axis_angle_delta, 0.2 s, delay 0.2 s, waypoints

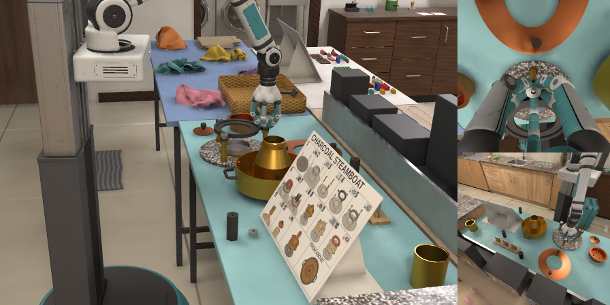R 576 211 118, 0 0 -100, -80 -60 0, 22, tips 0 -19 147, 17 -5 146, 11 15 146, -11 16 146, -18 -6 147. Base. Camera 325 -1762 847, 5 92 -39, 100 -5 2

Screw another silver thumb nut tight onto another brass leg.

position: -0.1 0.0 0.2; rotation: -0.01 0.01 1.00 10.9; gripper: 2.4; thumb: 0.0 -0.1 0.0; index: 0.1 0.0 0.0; middle: 0.0 0.1 0.0; ring: -0.1 0.1 0.0; little: -0.1 0.0 0.0
base: 0.0 0.0 0.0
